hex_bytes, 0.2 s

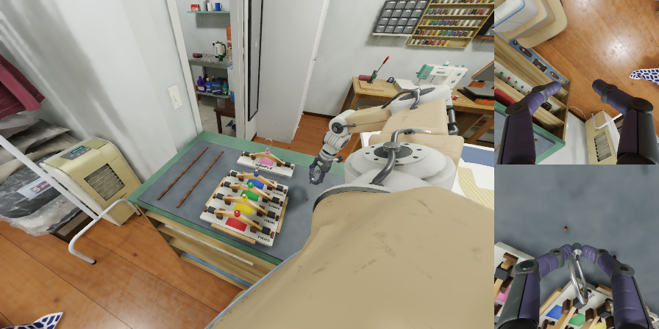R 309 581 519, -10 99 3, 13 5 -99, 8, tips 0 -12 145, 0 12 146. L -435 422 -31, 0 100 -1, -91 0 -42, 41, tips 0 29 146, 0 -29 146. Base. Head -48 43. Camera 650, 0 68 73, 100 0 0

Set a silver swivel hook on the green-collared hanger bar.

5C180F6FB82B6FF778FFF80080080080080080080D7FF7FD800800800AC3800800800800800800800800800800800
